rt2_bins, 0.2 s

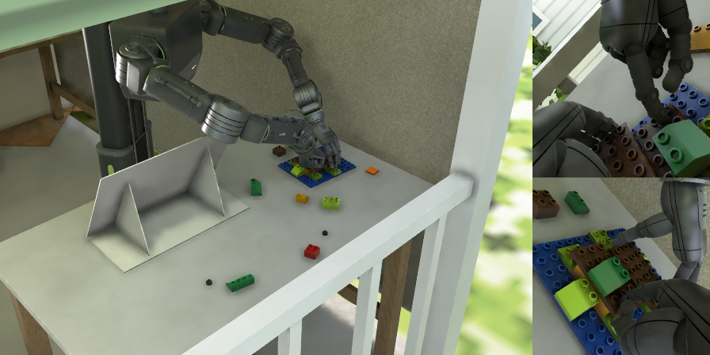R 496 -16 43, -3 -8 -100, 33 94 -8, 0, tips 28 65 79, 24 92 102, 5 34 54, -8 32 50, -18 31 46. L 520 88 39, 1 -1 -100, -80 60 -1, 81, tips 13 13 102, 18 -92 103, 3 -91 105, -11 -92 101, -23 -83 88. Base. Camera 806 -1604 1077, -22 81 -55, 96 27 0

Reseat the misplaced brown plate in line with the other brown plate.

0 128 128 128 128 128 128 255 128 128 128 128 128 128 128 128 128 128 128 128 128 128 128 128 128 129 129 129 127 10 128 128 128 128 128 128 128 128 128 128 128 128 128 128 128 128 128 128
